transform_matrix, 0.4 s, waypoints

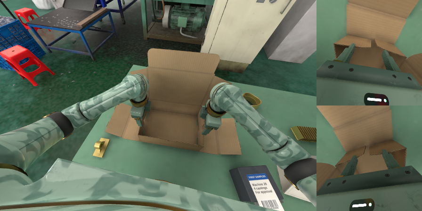R 411 -147 101, 0 1 -100, -100 3 0, 71. L 398 148 101, 1 -1 -100, 100 2 1, 79. Base. Head 11 54. Camera 120 14 608, 57 12 -81, 20 -98 0
right matrix: -0.028 -1.000 0.004 0.411 -1.000 0.028 0.009 -0.147 -0.009 -0.004 -1.000 0.101; gripper: 0.071
left matrix: -0.016 1.000 0.008 0.398 1.000 0.016 -0.007 0.148 -0.007 0.008 -1.000 0.101; gripper: 0.079
base: 0.000 0.000 0.000
head: 0.199 0.951

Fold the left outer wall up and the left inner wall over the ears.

right matrix: -0.026 -1.000 -0.005 0.412 -1.000 0.026 0.007 -0.148 -0.006 0.006 -1.000 0.093; gripper: 0.073
left matrix: 0.410 0.910 0.060 0.398 0.911 -0.405 -0.073 0.171 -0.042 0.085 -0.996 0.125; gripper: 0.076
